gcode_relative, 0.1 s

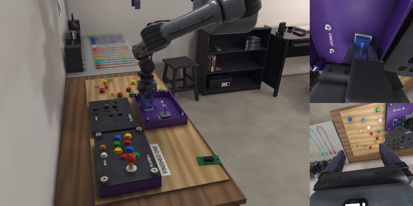R 305 -421 490, 0 0 -100, 0 100 0, 94. L 322 -93 47, 0 0 -100, 100 0 0, 35. Base. Camera 597 1168 720, -22 -86 -46, -97 25 0

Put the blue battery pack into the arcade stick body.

T2 G91 G1 X-0.1 Y-0.1 Z-2.7 A0.0 B0.0 C0.0 S29.5
